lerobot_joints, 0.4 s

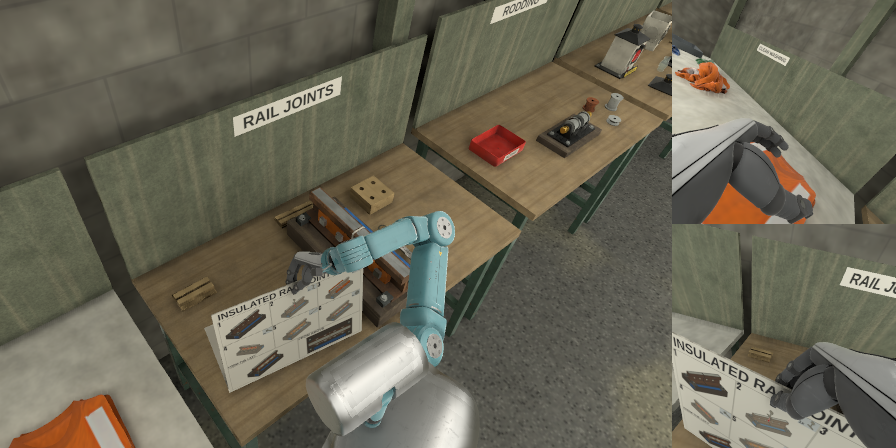R joints 146 69 -94 136 91 -85 108, 432 -221 308, 16 45 -88, 87 -49 -9, 0, tips 15 40 124, 23 52 125, 6 51 125. L joints -1 57 14 126 40 -31 103, 548 332 181, 62 -74 -26, -77 -64 0, 72, tips 15 -3 125, 24 -90 125, 6 -90 125. Torso joints 211. Base. Camera 59 381 1329, 28 -61 -74, -86 -50 8
{"right_j1.pos": 145.7, "right_j2.pos": 69.3, "right_j3.pos": -93.6, "right_j4.pos": 135.9, "right_j5.pos": 91.5, "right_j6.pos": -85.3, "right_j7.pos": 107.9, "right_grip.pos": 0, "right_thumb_x.pos": 15.2, "right_thumb_y.pos": 39.5, "right_thumb_z.pos": 123.8, "right_index_x.pos": 23.4, "right_index_y.pos": 51.8, "right_index_z.pos": 124.7, "right_middle_x.pos": 6.1, "right_middle_y.pos": 50.6, "right_middle_z.pos": 125.2, "left_j1.pos": -1.1, "left_j2.pos": 57.1, "left_j3.pos": 14.3, "left_j4.pos": 126.0, "left_j5.pos": 39.9, "left_j6.pos": -31.0, "left_j7.pos": 103.1, "left_grip.pos": 75, "left_thumb_x.pos": 15.0, "left_thumb_y.pos": -3.3, "left_thumb_z.pos": 124.5, "left_index_x.pos": 24.0, "left_index_y.pos": -90.4, "left_index_z.pos": 125.0, "left_middle_x.pos": 6.2, "left_middle_y.pos": -90.3, "left_middle_z.pos": 125.0, "t1.pos": 210.8, "forward.pos": 0.0, "left.pos": 0.0, "turn_left.pos": 0.0}

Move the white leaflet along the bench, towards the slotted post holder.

{"right_j1.pos": 142.5, "right_j2.pos": 71.3, "right_j3.pos": -94.6, "right_j4.pos": 136.6, "right_j5.pos": 90.7, "right_j6.pos": -82.5, "right_j7.pos": 107.2, "right_grip.pos": 0, "right_thumb_x.pos": 18.3, "right_thumb_y.pos": 71.7, "right_thumb_z.pos": 107.6, "right_index_x.pos": 19.4, "right_index_y.pos": 35.7, "right_index_z.pos": 116.8, "right_middle_x.pos": 4.5, "right_middle_y.pos": 33.9, "right_middle_z.pos": 115.0, "left_j1.pos": -1.2, "left_j2.pos": 57.1, "left_j3.pos": 14.4, "left_j4.pos": 126.0, "left_j5.pos": 40.0, "left_j6.pos": -30.9, "left_j7.pos": 103.0, "left_grip.pos": 75, "left_thumb_x.pos": 15.3, "left_thumb_y.pos": -3.7, "left_thumb_z.pos": 124.5, "left_index_x.pos": 23.9, "left_index_y.pos": -90.0, "left_index_z.pos": 125.3, "left_middle_x.pos": 6.2, "left_middle_y.pos": -90.5, "left_middle_z.pos": 125.0, "t1.pos": 210.9, "forward.pos": 0.0, "left.pos": -0.1, "turn_left.pos": 0.0}
